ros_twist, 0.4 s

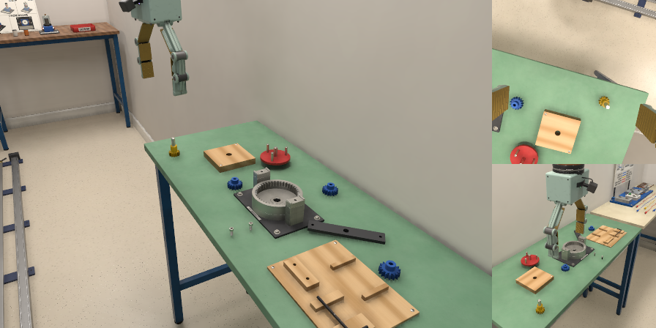R 682 84 265, 0 0 -100, 0 100 0, 173. Base. Camera 256 -855 575, 52 71 -47, 80 -59 0

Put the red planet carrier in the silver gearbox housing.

twist: {linear: {x: 0.198, y: -0.072, z: -0.054}, angular: {x: 0.00, y: 0.01, z: -0.04}}
gripper: {position: 0.123}
cmd_vel: {linear: {x: 0.000, y: 0.000}, angular: {z: 0.000}}
